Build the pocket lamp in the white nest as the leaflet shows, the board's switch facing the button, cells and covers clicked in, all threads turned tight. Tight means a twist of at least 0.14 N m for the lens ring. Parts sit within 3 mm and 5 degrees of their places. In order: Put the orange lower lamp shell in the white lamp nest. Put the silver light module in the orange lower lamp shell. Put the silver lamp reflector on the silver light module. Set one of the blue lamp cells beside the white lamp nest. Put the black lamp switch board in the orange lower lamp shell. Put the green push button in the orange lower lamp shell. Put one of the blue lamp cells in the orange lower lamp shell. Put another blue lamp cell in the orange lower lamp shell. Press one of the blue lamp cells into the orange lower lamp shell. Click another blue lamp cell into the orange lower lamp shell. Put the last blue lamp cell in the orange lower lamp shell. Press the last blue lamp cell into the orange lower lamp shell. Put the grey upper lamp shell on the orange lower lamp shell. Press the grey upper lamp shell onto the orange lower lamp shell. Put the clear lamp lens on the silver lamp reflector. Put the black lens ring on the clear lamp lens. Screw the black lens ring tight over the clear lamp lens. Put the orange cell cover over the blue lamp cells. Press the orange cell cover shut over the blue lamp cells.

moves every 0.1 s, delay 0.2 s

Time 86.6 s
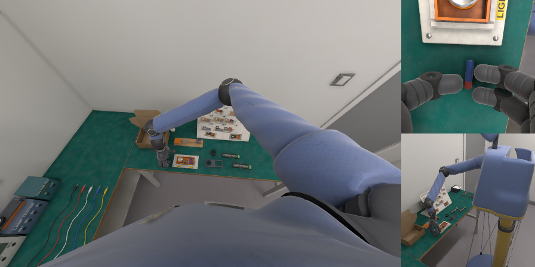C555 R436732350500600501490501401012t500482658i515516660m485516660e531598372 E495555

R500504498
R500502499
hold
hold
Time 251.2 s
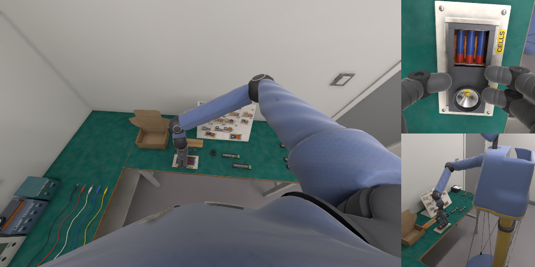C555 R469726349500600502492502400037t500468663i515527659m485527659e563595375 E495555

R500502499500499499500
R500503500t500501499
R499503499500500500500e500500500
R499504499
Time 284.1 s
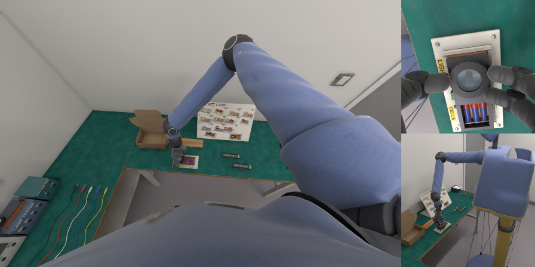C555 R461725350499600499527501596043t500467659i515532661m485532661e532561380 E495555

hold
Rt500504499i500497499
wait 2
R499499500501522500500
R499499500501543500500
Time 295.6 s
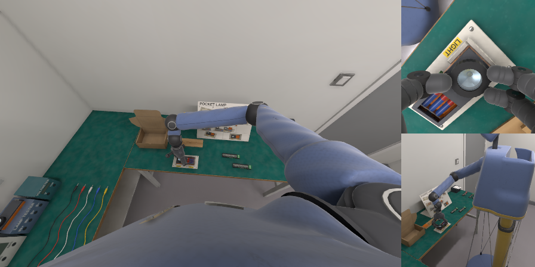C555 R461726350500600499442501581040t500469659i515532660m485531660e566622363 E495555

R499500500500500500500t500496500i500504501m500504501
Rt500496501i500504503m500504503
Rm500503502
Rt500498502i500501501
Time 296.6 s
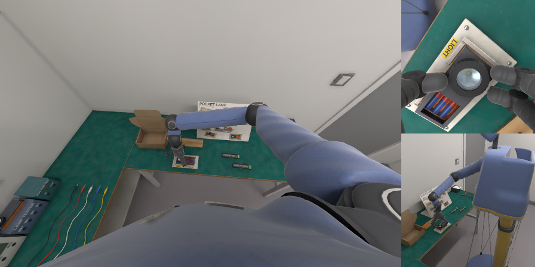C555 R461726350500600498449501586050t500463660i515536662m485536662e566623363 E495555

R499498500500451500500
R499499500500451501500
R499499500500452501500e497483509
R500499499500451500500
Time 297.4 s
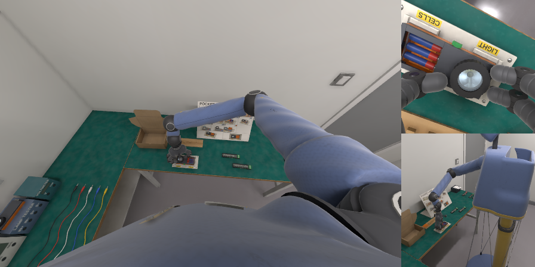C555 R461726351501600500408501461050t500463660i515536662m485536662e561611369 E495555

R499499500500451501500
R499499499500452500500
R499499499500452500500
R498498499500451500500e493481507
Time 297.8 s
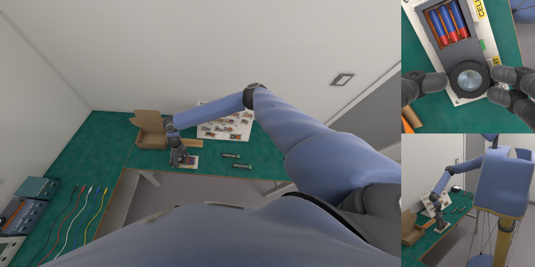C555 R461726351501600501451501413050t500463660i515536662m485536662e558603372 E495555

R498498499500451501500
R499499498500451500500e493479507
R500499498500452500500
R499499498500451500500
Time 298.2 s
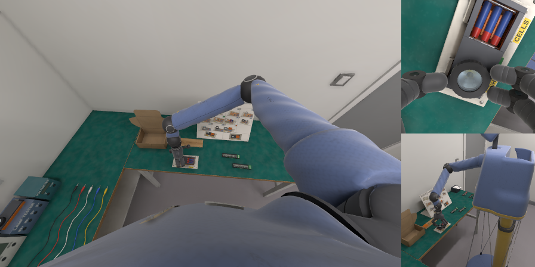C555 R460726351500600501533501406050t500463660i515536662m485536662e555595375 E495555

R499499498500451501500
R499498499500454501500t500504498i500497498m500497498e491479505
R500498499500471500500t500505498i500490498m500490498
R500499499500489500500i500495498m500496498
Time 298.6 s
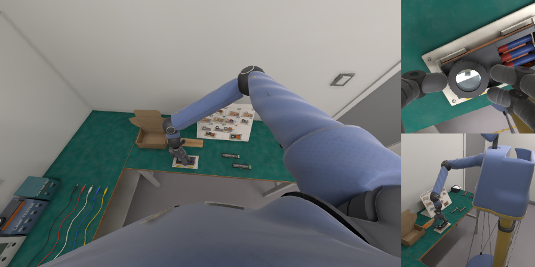C555 R460726350499600501589501455050t500463660i515536662m485536662e550587378 E495555

Rt500498500i500496499m500495499
R499499499t500499500i500499499m500499499
Rt500501500i500498499m500497499
Rm500498499
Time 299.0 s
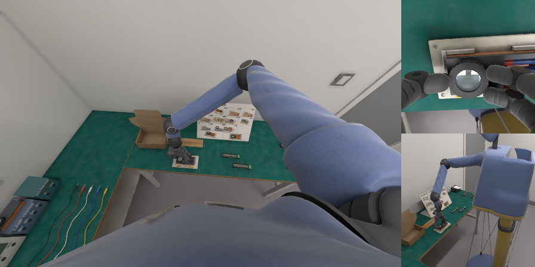C555 R461726350499600501598501480042t500466659i515531660m485530660e549582379 E495555

Rt500502499
hold
Rt500504499i500496500m500496500
hold
R499499499500502500500t500503499m500496499
R499500500500519499500
R499500500500538499500
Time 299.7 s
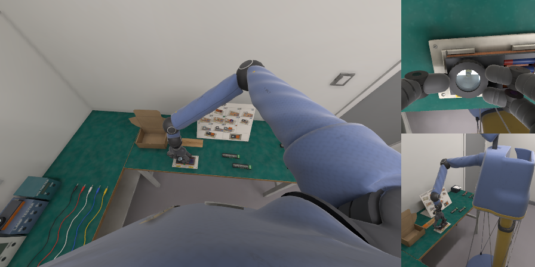C555 R461726350499600501598501479040t500467658i515530660m485529661e548582379 E495555

R499500500500547500500
R499500500500549500500
R500500500500549499500e509520494
R500500500500549499500t500504499i500495498m500495498
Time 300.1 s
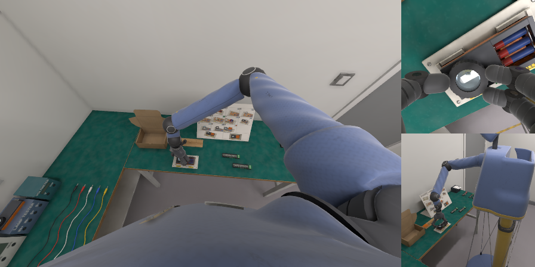C555 R461726350499600501577501437040t500467658i515529661m485529661e552589377 E495555

R500500500500549499500t500505499i500494498m500494498
R500500500500548499500t500506498m500493498e508518494
R500500500500548499500i500493498
R500500500501548499500
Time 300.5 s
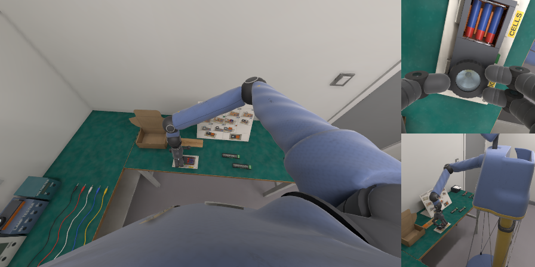C555 R461726350500600501504501400040t500467658i515529661m485529661e556598375 E495555

R501500500501549500500
R501500501500549500500e509516493
R501501501500549499500
R501500500500548499500
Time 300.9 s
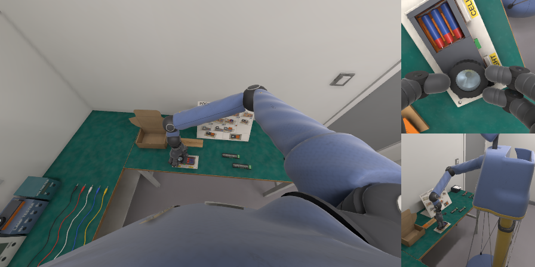C555 R461726350501600500435501424040t500467658i515529661m485530661e560606372 E495555

R501500500500542500500
R501501500500524500500
R501501501
hold
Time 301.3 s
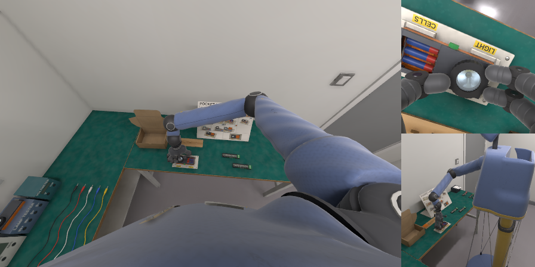C555 R461726350501600499402500479040t500467658i515530661m485530661e562613369 E495555

hold
R501501501500515499500t500507498i500492496m500490496e495483508
R501501501500530499500t500508498i500491496m500489496e490469514
R501501502501535499500e491468514
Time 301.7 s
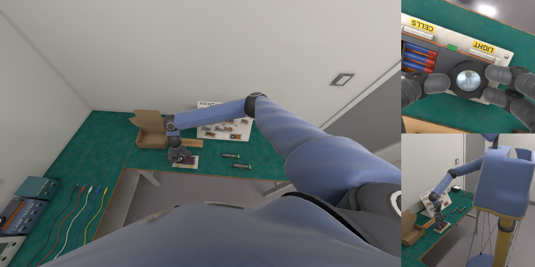C555 R461726350501600499402500481040t500467658i515530661m485530661e562613368 E495555

R501501503501533499500t500508497e497486506
R502502504500521500500t500509497
R503503502499508500500
hold
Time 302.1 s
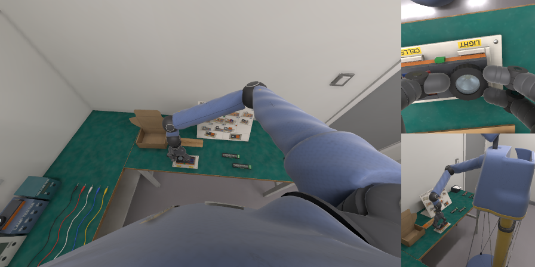C555 R461725350501600499405501530040t500467659i515527659m485531660e558603373 E495555

hold
Rt500505499i500496499m500494499
Rt500501500i500499500m500499500
Rt500498500i500502500m500501500
Rt500497500i500503500m500503500
Rt500495501i500503499m500504501
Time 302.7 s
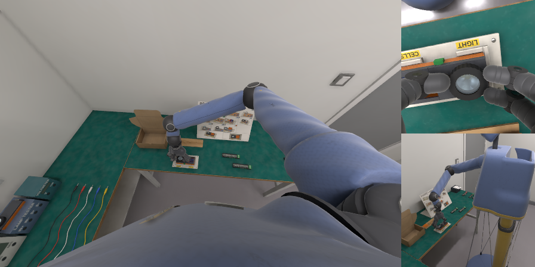C555 R460725350500600499405501532040t500467659i515527660m485531660e559603373 E495555

Rt500496502i500506501m500505503
Rt500499502i500506502m500503502
Rt500500501m500501501
Rt500501500i500502501
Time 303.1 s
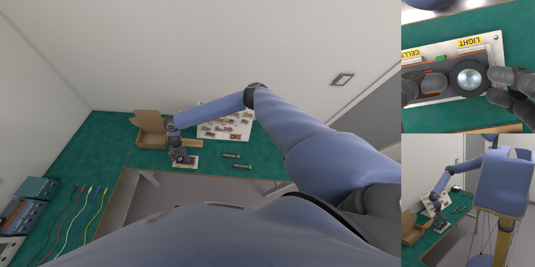C555 R461726350501600499406501533049t500462660i515533660m485535661e559604372 E495555

Ri500500501
Ri500499500
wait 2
R499489501500499500500t500502500i500498500m500499500e496481507
R497481505500496500500t500505498i500496499m500496499e491467512
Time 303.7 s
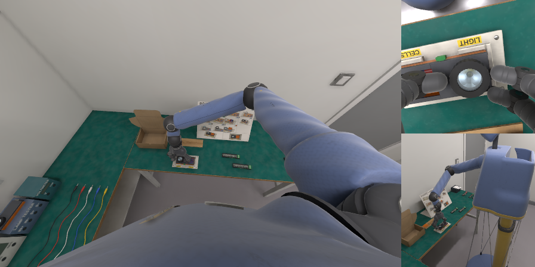C555 R461726350501600499406501533051t500463660i515536662m485536662e559604372 E495555

R494484517500484500500t500502499i500498499m500498499e490468511
R492493527500471500500t500505499i500496499m500496499e491475508
R492497530500465501500t500498500i500501499m500501499e491479506
R492499528500464501500e492485504
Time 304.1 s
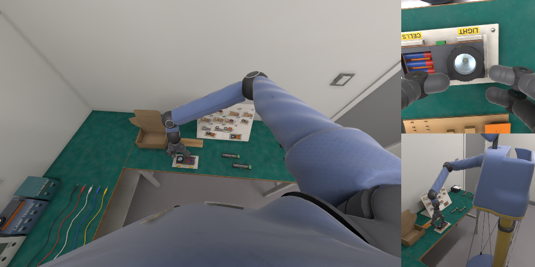C555 R460721356501600499401501516045t500466659i515533661m485534662e556593376 E495555

R493500525500464501500m500502499e494492502
R493501522500464501500
R493502522501463501500
R493502522501463501500
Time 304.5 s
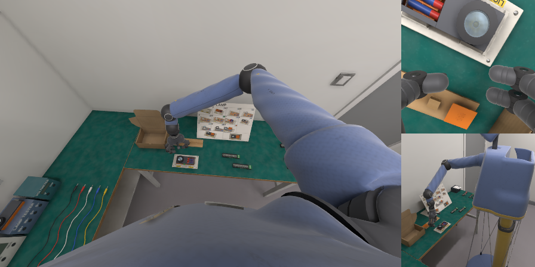C555 R457721368500600499408500462047t500465659i515534660m485534661e552586378 E495555

R494503523501463500500
R493503524501463501500e482484502
R492503526501464501500e481484501
R492504527501465501500e481488500
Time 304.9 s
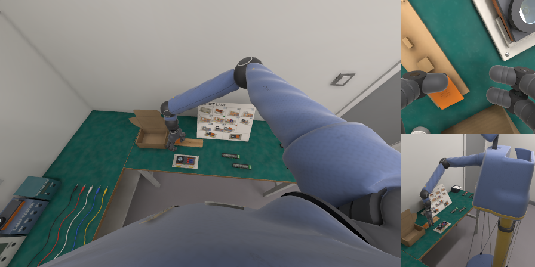C555 R454723377501600499438500422048t500464659i515534660m485535660e546580379 E495555

R493507523501472501500e480493500
R495508519501480500500e483498499
R497505510500489500500
hold
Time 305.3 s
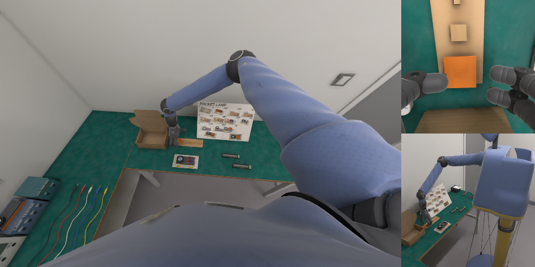C555 R451726390500600500487500401048t500464659i515534660m485535660e538573379 E495555

hold
hold
R500506499501501500500
R501512499e503519497
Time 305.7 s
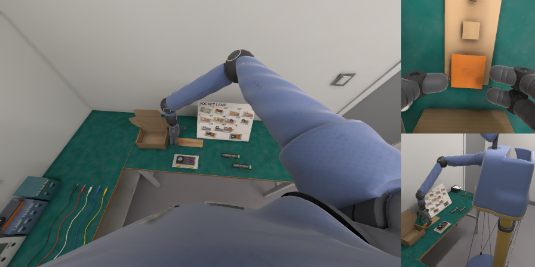C555 R451727392500600500494500400048t500464659i515534660m485535660e536573379 E495555

R501510498501501500500e506522497
R500506499e506518497
R500503499
R499501498
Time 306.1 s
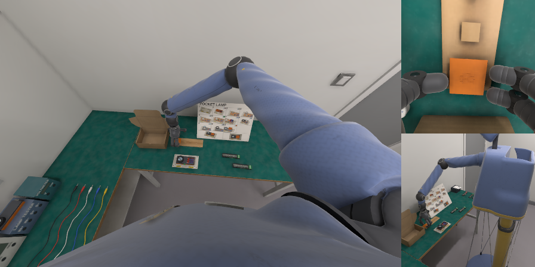C555 R451731392500600500492500400048t500464659i515534660m485535660e537579378 E495555

R499500499
hold
Rt500503500i500496500m500496500
Rt500504500i500495500m500495500
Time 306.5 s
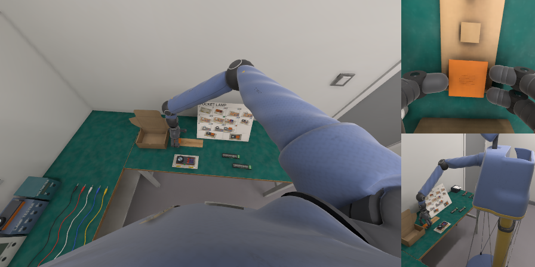C555 R451732392500600501492501400048t500464659i515534660m485535660e538581378 E495555

Ri500495500m500495500
Rt500506500i500495500m500495500
Rt500502499i500499499m500499499
Rt500503498i500499499m500499499
Rt500503498i500498499m500498499
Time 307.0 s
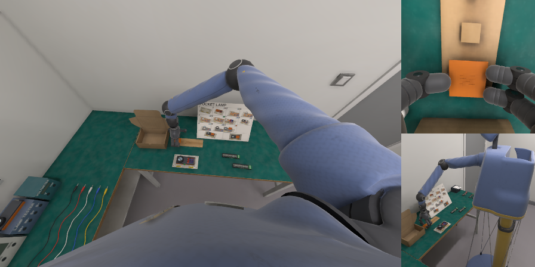C555 R451732392500600501492501400039t500468659i515530660m485530660e538581378 E495555

hold
hold
R500489498
R501478496
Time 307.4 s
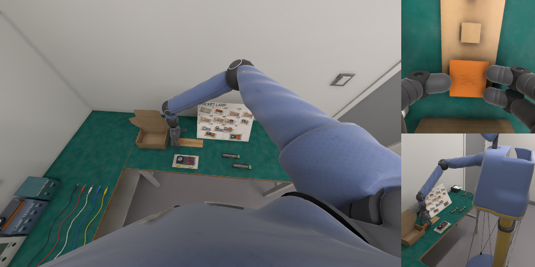C555 R451732392500600501492501400039t500468659i515530660m485530660e538581378 E495555

R504468491
R509465483
R518471471500500499500e520479505
R525481458
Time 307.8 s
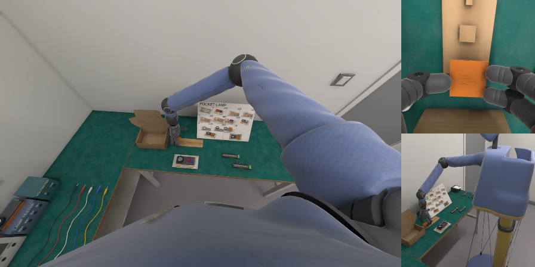C555 R452724390499600501492501400039t500468659i515530660m485530660e542576379 E495555

R528490453
R529496451
R529501451e522504499
R528504454e520504499
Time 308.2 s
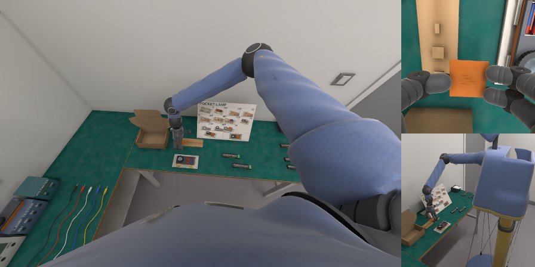C555 R462714374500600502492502400039t500468659i515530660m485530660e553568381 E495555

R523510460
R519516468499499499500
R512518479
R506519489
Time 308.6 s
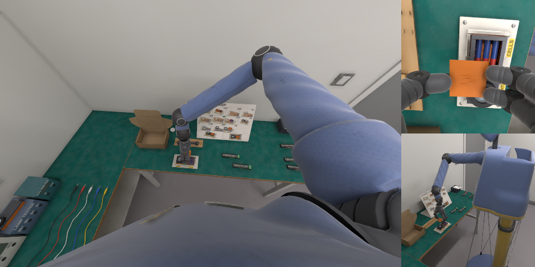C555 R475717355500600502492502400039t500468659i515530660m485530660e561572381 E495555

R502512494
hold
R499499499
hold
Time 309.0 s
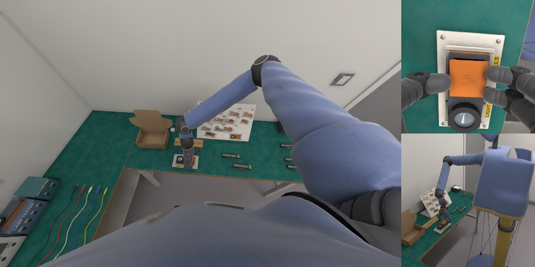C555 R478724349500600501493501400039t500468659i515530660m485530660e562578379 E495555

hold
R499501500499501499500
R499503500498502499500
R499504499498501499500
R499504499
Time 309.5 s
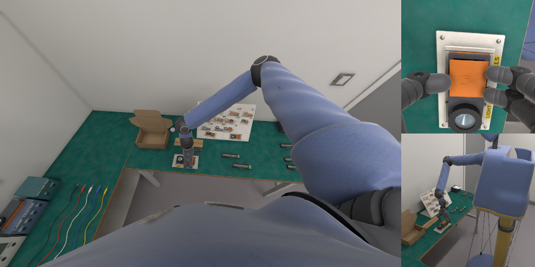C555 R478725349501600500492500400039t500468659i515530660m485530660e562578380 E495555

R499503499
R499502499t500502499i500498499m500498499
R499501499t500501500i500499500m500499500
Rt500499500i500501500m500501500
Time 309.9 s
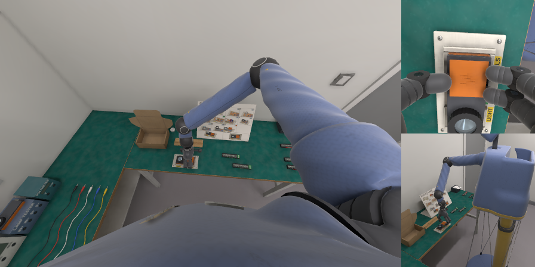C555 R478727349502600498492498400039t500468659i515530660m485530660e562580379 E495555

Rt500498500i500502500m500502500
Rt500497500i500503500m500503500
Rm500503500
Rt500498500
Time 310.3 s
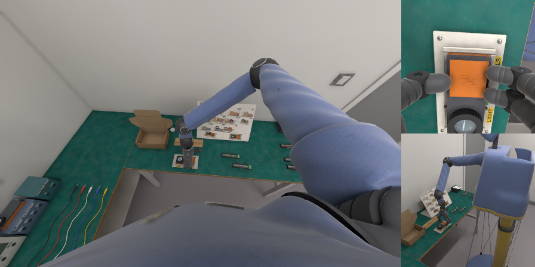C555 R478727349501600498492498400041t500468659i515531660m485531660e562580379 E495555

Ri500501500
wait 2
R499495499
R500492499t500503500i500496500m500496500
Rt500511500i500489500m500489500
R500499499501500500500t500510500m500489500
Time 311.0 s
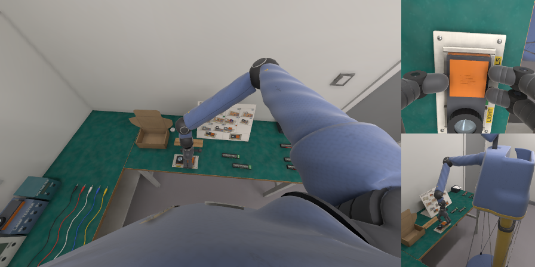C555 R478727349501600498492498400046t500465659i515533660m485534660e562580379 E495555

Rt500504500i500495500m500495500
R499499499501500500500t500501500i500497500m500497500
R499499499t500501500
R500500499501500501500t500502500
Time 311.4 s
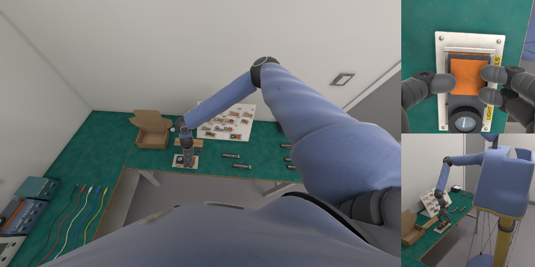C555 R478726349501600499492499400027t500474659i515524660m485524660e562579379 E495555

Rt500501499i500497499m500497499
R500499499501499500500t500506496i500493497m500493497
R499499499501499500500t500501500i500501500m500499500
R499500498i500502501m500502501
